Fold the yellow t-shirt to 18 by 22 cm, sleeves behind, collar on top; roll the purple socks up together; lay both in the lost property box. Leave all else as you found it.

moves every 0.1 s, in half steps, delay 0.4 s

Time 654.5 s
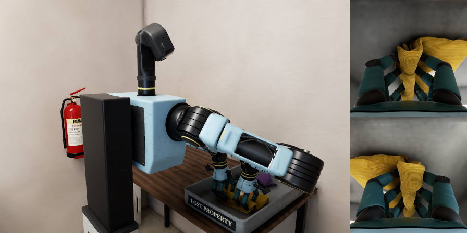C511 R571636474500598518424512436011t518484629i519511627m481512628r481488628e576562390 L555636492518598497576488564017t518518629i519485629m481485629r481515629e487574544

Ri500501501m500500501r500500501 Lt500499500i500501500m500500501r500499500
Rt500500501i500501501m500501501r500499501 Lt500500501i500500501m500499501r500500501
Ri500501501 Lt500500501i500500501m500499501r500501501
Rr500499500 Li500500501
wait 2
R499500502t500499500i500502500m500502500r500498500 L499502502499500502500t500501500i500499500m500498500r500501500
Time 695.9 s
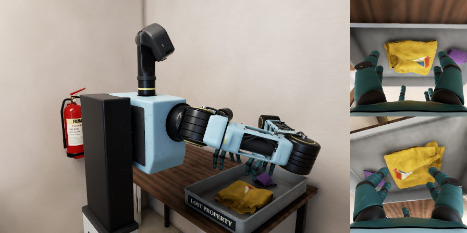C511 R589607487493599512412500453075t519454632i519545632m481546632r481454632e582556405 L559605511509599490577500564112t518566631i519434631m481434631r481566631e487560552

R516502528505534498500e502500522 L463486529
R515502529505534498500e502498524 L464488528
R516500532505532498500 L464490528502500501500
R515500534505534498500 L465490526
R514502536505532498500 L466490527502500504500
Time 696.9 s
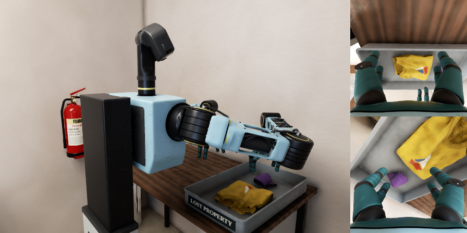C511 R598606500501598518400501501084t519449631i519550631m481550631r481450631e583557414 L543598524507599493577500564112t518566631i519434631m481434631r481566631e473558564

R509504533505534498500 L472494521
R510506531505534498500 L473496519502500504500
R507508532506534497500 L473496519
R507510529506532497500 L476496518
R505514528506532497500 L476496518502500501500
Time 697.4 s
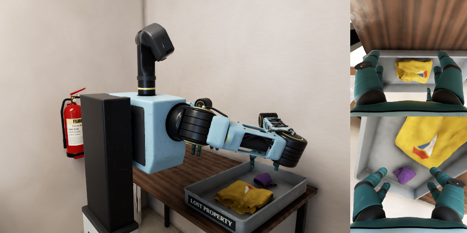C511 R601607508507598521403501526084t519449631i519550631m481550631r481450631e582558421 L537596529506600494577500564112t518566631i519434631m481434631r481566631e467557567

R505518528505532496500 L477496517
R504522530506534494500 L477496517502500501500
R502526529506534494500 L478496515501500503500
R502528529506534494500 L478496515
R503530527506532494500 L479496513502500501500
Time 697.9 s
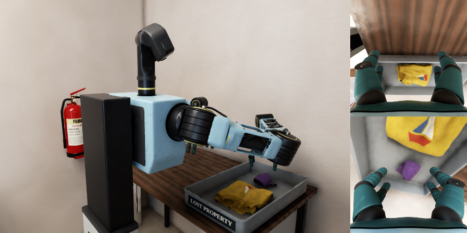C511 R603609515513597522413501549084t519449631i519550631m481550631r481450631e581560428 L531595534504600495577500564112t518566631i519434631m481434631r481566631e462556569

R500532528506532494500 L481498512503500502500
R499532527505532496500 L481498512
R499526522505526496500 L486498508
R498518515504520498500 L490498506
R499508506
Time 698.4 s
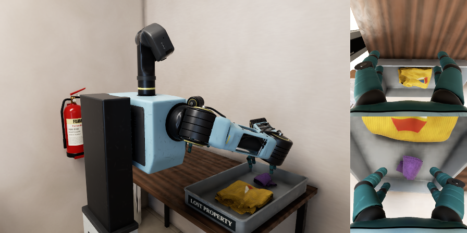C511 R605615522522595521429501570084t519449631i519550631m481550631r481450631e578562435 L527595537503600496577500564112t518566631i519434631m481434631r481566631e457555571

hold
R499500497 L498500499
hold
hold
hold
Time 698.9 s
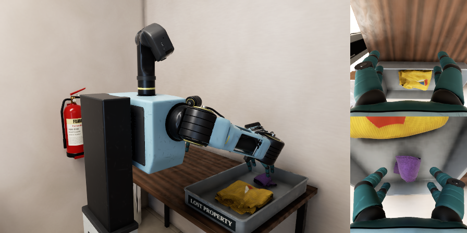C511 R605620527528594519443501582084t519449631i519550631m481550631r481450631e575564440 L524594540502600497577500564112t518566631i519434631m481434631r481566631e454555572

hold
R499498497 L499498497
L500498496
hold
R499498497
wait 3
R500502500499500497500
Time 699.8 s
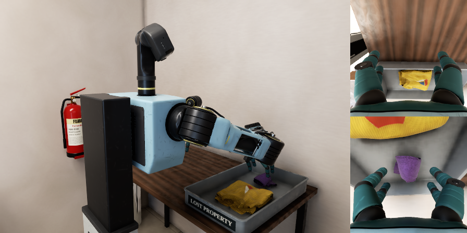C511 R605620526528594519443501582084t519449631i519550631m481550631r481450631e575565440 L524595539502600497577500564112t518566631i519434631m481434631r481566631e454555572

R502504501498500496500
R503508502497500494500
R503508502495498493500
R502510504495498493500
R502510504495498493500
R502510504495500493500
R502510504495500493500
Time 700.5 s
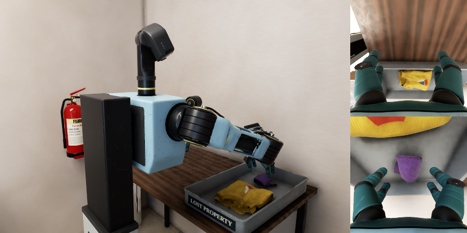C511 R606622527531594518443503582084t519449631i519550631m481550631r481450631e575565441 L524595539502600497577500564112t518566631i519434631m481434631r481566631e454555572

R502510504495498493500
R503512502495498493500
R503512502495498493500
R503510502495500493500
R503510502495500493500
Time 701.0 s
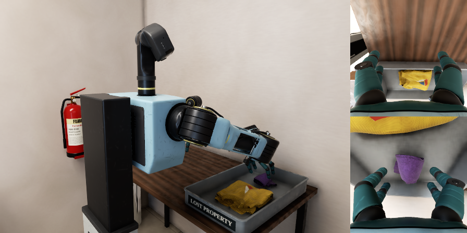C511 R607624528536592514442510581084t519449631i519550631m481550631r481450631e573565445 L524595539502600497577500564112t518566631i519434631m481434631r481566631e454555572

R502510504495500493500
R502512504494498494500
R502512501494500494500
R502512501496500495500
R503510499496500495500
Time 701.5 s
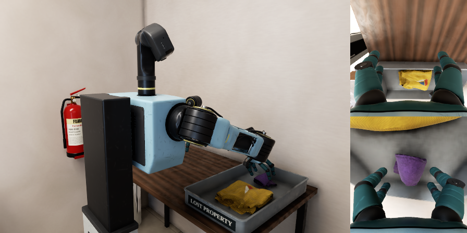C511 R608627529540591511442516580084t519449631i519550631m481550631r481450631e571565448 L524595539502600497577500564112t518566631i519434631m481434631r481566631e454555572

R502510501496500495500
R502512501496500495500
R502512501496500495500
R500510500
R501508498498500496500
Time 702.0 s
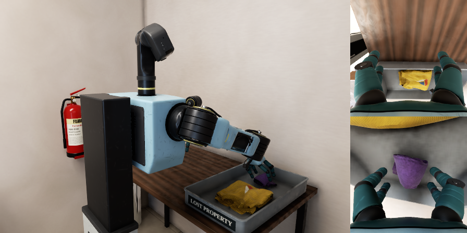C511 R609630530544590507443521579084t519449631i519550631m481550631r481450631e568566452 L524595539502600497577500564112t518566631i519434631m481434631r481566631e454555572

hold
hold
hold
Rt500504500i500495500m500496500r500505500
Rt500512500i500487500m500488500r500512500
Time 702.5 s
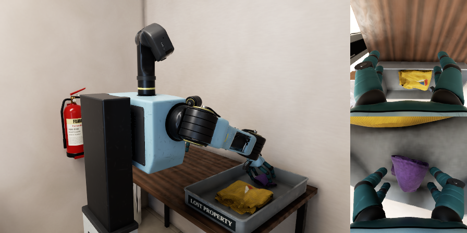C511 R610632530546589505444525579084t519449631i519550631m481550631r481450631e566566455 L524595539502600497577500564112t518566631i519434631m481434631r481566631e454555572

Rr500512500
Rt500512500i500488500m500488500r500512500
Rt500512500i500489500m500488500r500512500
Rt500503500i500496500m500496500r500504500
Rt500508498i500487498m500488498r500513498
Rt500514497i500477495m500478495r500522495
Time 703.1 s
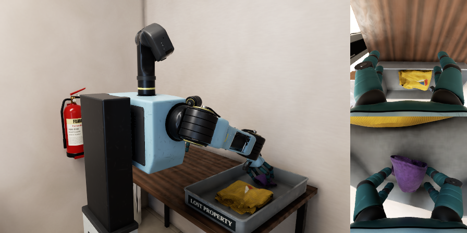C511 R610632530547588505444526578063t519460631i519540631m481541631r481459631e566566455 L524595539502600497577500564112t518566631i519434631m481434631r481566631e454555572

Rt500518496i500473493m500473493r500527493
Rt500514497m500480494
Rt500508499i500491498m500491498r500509498
Rt500503501i500499501m500499501r500502501
Rt500501501i500502502m500501502r500499502
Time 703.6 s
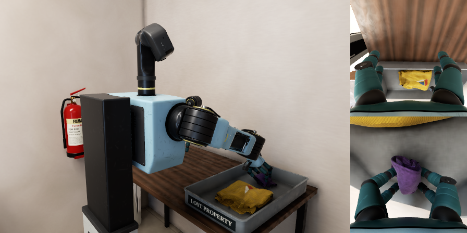C511 R610632530547588505444526579030t519475629i519521629m481523629r481478629e566566455 L524595539502600497577500564112t518566631i519434631m481434631r481566631e454555572

Rt500500501i500502502m500502502r500498502
Rt500500501
Rt500500501i500501501m500502501r500498501
Ri500501501
Rm500501501
Ri500501501m500501501r500499501
hold
R499498497503500502500
R500498496505500503500
R501498494510500506500
R502498492515498511500
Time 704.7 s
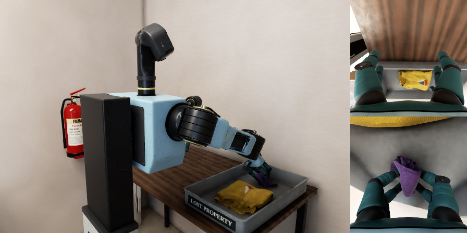C511 R610632530547588505444526579019t519482631i519517631m481519631r481483630e566566455 L524595539502600497577500564112t518566631i519434631m481434631r481566631e454555572

R503498490516498512500e521500466
R503498490518500513500
R505496491518500513500
R503496490518500513500
R503498490518500513500
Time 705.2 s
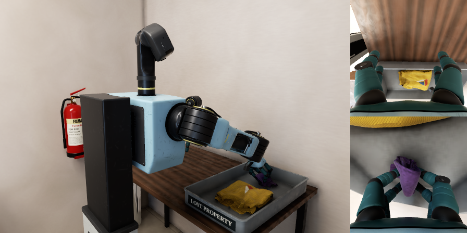C511 R610632530543590511442518580019t519482631i519518631m481519631r481482631e568567452 L524595539502600497577500564112t518566631i519434631m481434631r481566631e454555572

R504498489518500513500
R506500490518500513500
R505498491518498513500
R505500491518498513500
R505500491518500513500
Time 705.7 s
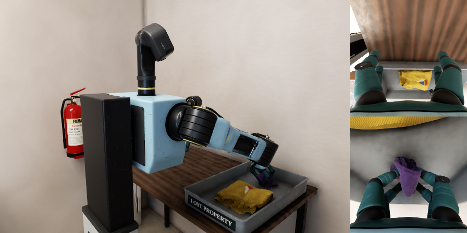C511 R611632529534591522441502581019t519482631i519518631m481519631r481482631e572568444 L524595539502600497577500564112t518566631i519434631m481434631r481566631e454555572

R505498491516500512500
R504500489516500512500
R504500489519500511500
R506500490519500511500
R504500489518500513500
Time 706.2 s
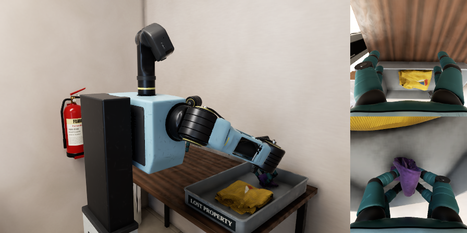C511 R612632527525590535442486580019t519482631i519518631m481519631r481482631e574569437 L524595539502600497577500564112t518566631i519434631m481434631r481566631e454555572

R505500491518500513500
R505500491518500513500
R505502491516500512500
R503500490516500512500
R504502489516500512500
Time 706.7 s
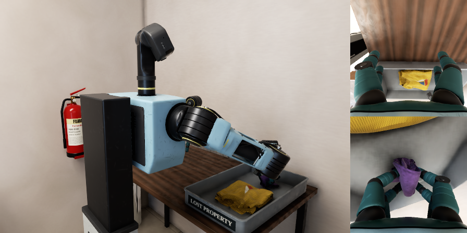C511 R613632526517587546444470577019t519482631i519518631m481519631r481482631e575572430 L524594539502600497577500564112t518566631i519434631m481434631r481566631e454555572

R506500490518500513500
R505502491518500513500
R505500491516500509500
R502500492510500506500
R500500496507500504500
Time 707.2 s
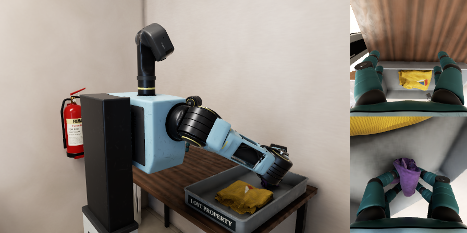C511 R614633524509582557448455573019t519482631i519518631m481519631r481482631e575574426 L524594539502600497577500564112t518566631i519434631m481434631r481566631e454555572

hold
hold
hold
R499498497498500499500
R500498496497500498500t500495501i500504501m500505501r500495501
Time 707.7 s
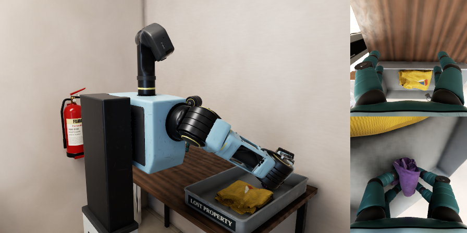C511 R615633523504577564451446568019t519482631i519518631m481519631r481482631e574576423 L524594539502600497577500564112t518566631i519434631m481434631r481566631e454555572

R500496496496500495500t500485501i500514501m500514501r500485501
R501496494496500495500t500479500i500522500m500520500r500478500
R501496494494500494500t500482500i500520500m500518500r500481500
R501498494493500496500t500486499i500513499m500512499
R501500494493500496500t500488500
R502500492493500496500t500489500
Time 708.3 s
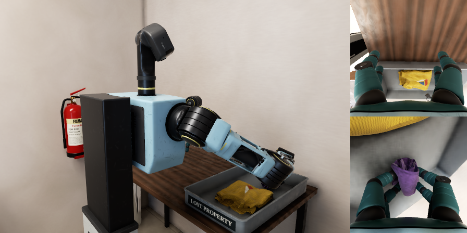C511 R616633523505577563450447569028t519477631i519521632m481523632r481478631e574576423 L524595539502600497577500564112t518566631i519434631m481434631r481566631e454555572

R502502492493500496500t500490500
R502502492493500496500t500491500
R504502493493500496500t501491500
R504502493494500494500
R504502493494500494500
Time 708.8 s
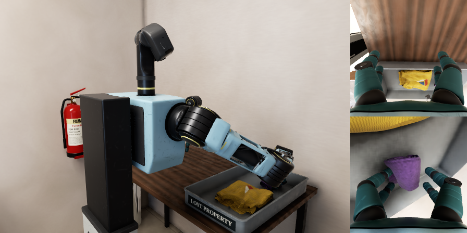C511 R616632522507580560449452571063t518461631i519541631m481541631r481460631e575574423 L524595539502600497577500564112t518566631i519434631m481434631r481566631e454555571

R502502492494500494500t500495500
R502502492493500496500t500497500i500498500m500498500r500501500
R501500494493500496500t500505500i500493500m500493500r500507499
R500500496t500510500i500487499m500487499r500513499
R500498496497500498500t500513499i500483498m500483498r500516498
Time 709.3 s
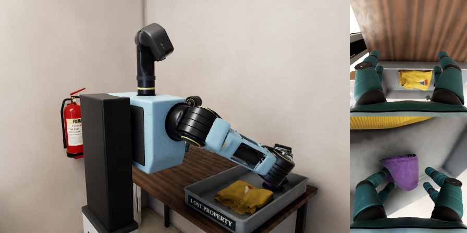C511 R618632521511583555447458573068t519456631i519541631m481541631r481460631e576573423 L524595539502600497577500564112t518566631i519434631m481434631r481566631e454555572

Rt500499500i500505500m500505500r500494500
Rt500495500
hold
Rr500494500
Ri500503500
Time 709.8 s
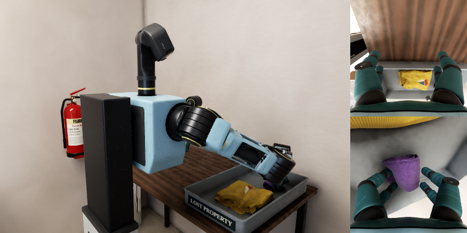C511 R618632520513585552446462575050t519464631i519531630m481531630r481469631e576573424 L524595539502600497577500564112t518566631i519434631m481434631r481566631e454555572

hold
hold
hold
hold
hold
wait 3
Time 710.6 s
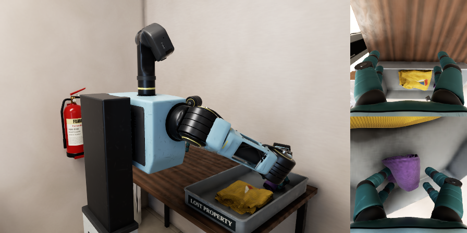C511 R618632519513585551446463575065t519459631i519541631m481540631r481459631e576572424 L524594539502600497577500564112t518566631i519434631m481434631r481566631e454555572

R499498497499500497500
R500498496498500496500e505490503
R503498495494500494500e505488507
R505496491491500492500
R506496490489500491500
R506496490489500491500
R506496490488500493500
R505496491488500493500
R506494490488500493500
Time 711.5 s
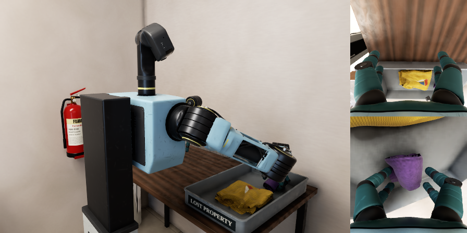C511 R619632519516586548444468577065t519459631i519541631m481540631r481459631e577571424 L524594539502600497577500564112t518566631i519434631m481434631r481566631e454555572

R506494490489500491500
R507494488489500491500
R507492488491500492500
R506492490491500492500
R505490491489500491500
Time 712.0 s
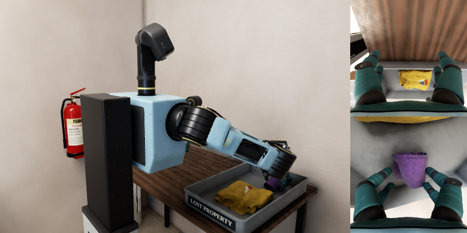C511 R621631516521589540443478579065t519459631i519541631m481540631r481459631e577569425 L524595539502600497577500564112t518566631i519434631m481434631r481566631e454555571

R504488493488500493500
R501484494490500494500
R500482496491500495500
R499480497493500496500
R499480497492500498500
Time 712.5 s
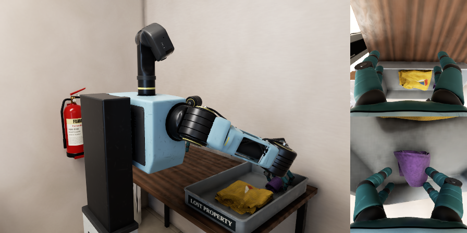C511 R623630514527590533442488580065t519459631i519541631m481540631r481459631e578568426 L524594539502600497577500564112t518566631i519434631m481434631r481566631e454555572

R499480497494500499500
R499480497494500499500
R498480499496500500500
R497480498495500502500
R494480499
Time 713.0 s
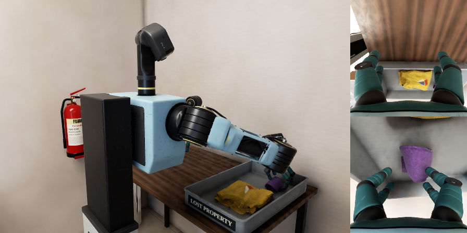C511 R624626513529592527441495581065t519459631i519541631m481540631r481459631e579566427 L524594539502600497577500564112t518566631i519434631m481434631r481566631e454555571

R492480498496500502500
R491480500496500502500
R491480500496500502500
R489482499496500502500
R487484499496500502500
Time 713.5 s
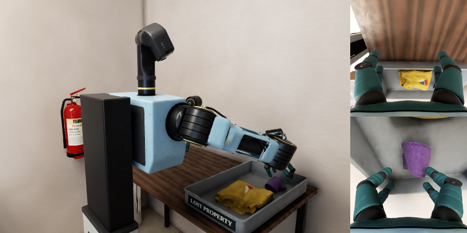C511 R623622513529593524441498581065t519459631i519541631m481540631r481459631e579564429 L524595539502600497577500564112t518566631i519434631m481434631r481566631e454555572

R487484499496500502500
R487484499496500502500
R487484499496500502500
R486484501496500502500
R486486501
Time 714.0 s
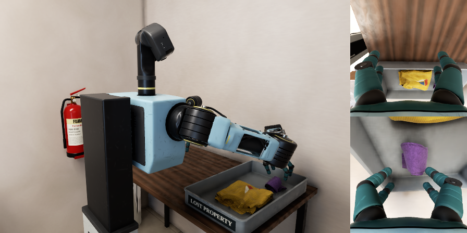C511 R621619513527594521441499581065t519459631i519541631m481540631r481459631e580562429 L524595539502600497577500564112t518566631i519434631m481434631r481566631e454555572

R486488501
R488492500499500502500
hold
hold
hold
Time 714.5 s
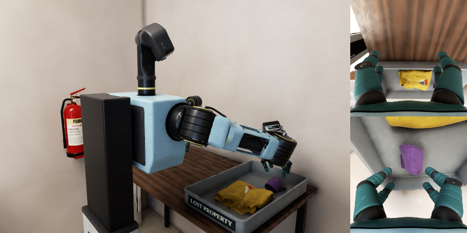C511 R619616513526595519441500581065t519459631i519541631m481540631r481459631e580561430 L524595539502600497577500564112t518566631i519434631m481434631r481566631e454555572

R492488493499500502500t500494500i500506500m500506500r500494500
R485478489496498502500t500482500i500518500m500518500r500482500
R477464484495498504500t500477500i500524500m500525500r500475500
R470454481493498508500i500520500
R464448478492498509500t500490499
R460448477492498509500t500496500
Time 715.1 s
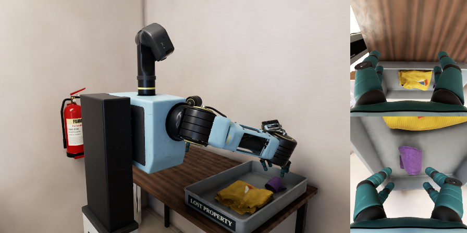C511 R618615513525595518441500581067t519458631i519542631m481541631r481459631e580561430 L524595539502600497577500564112t518566631i519434631m481434631r481566631e454555572

R459450475492498509500r500499500
R457452474492496509500
R454454472494496510500
R453458469494498510500e507480483
R452460468492498509500e506482485
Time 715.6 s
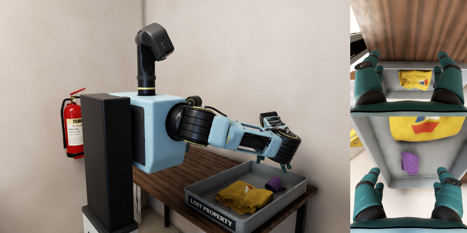C511 R611605509520597515440500580111t519434631i519566631m481566631r481434631e581558427 L524595539502600497577500564112t518566631i519434631m481434631r481566631e454555571

R450464467492498509500
R449464469492498509500
R448466466493498508500
R448468466493498508500
R446470465493498508500
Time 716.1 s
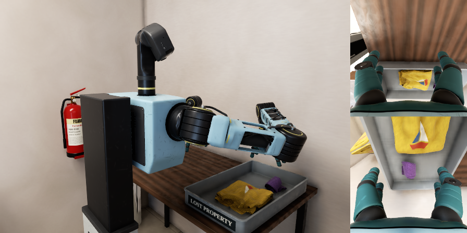C511 R602596503514599510438500579111t519434631i519566631m481566631r481434631e583554422 L524595539502600497577500564112t518566631i519434631m481434631r481566631e454555572

R446472465495498509500
R446474465493498508500e503484479
R445478464493498508500e504474481
R445478464493498508500e504470477
R443482463493498508500e503470479
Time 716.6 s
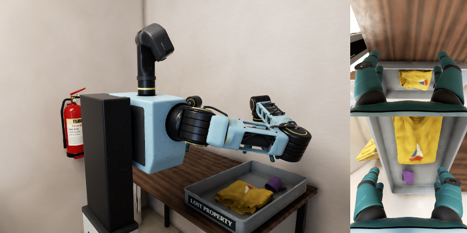C511 R591589496508599506437500578111t519434631i519566631m481566631r481434631e584553418 L524594539502600497577500564112t518566631i519434631m481434631r481566631e454555572

R445484464495500509500e501478482
R453488469495500509500e501484482
R467492477e499494493
R480494486
hold
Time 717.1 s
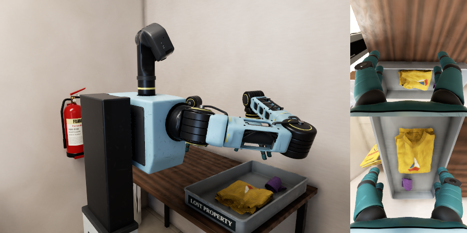C511 R579584488504600502436501577111t519434631i519566631m481566631r481434631e584548413 L524595539502600497577500564112t518566631i519434631m481434631r481566631e454555572

hold
hold
hold
hold
hold
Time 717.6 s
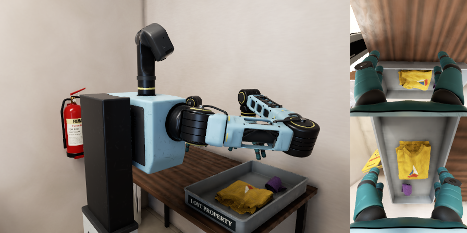C511 R573582483500600500436500577111t519434631i519566631m481566631r481434631e584546410 L524594539502600497577500564112t518566631i519434631m481434631r481566631e454555571

hold
hold
hold
hold
hold
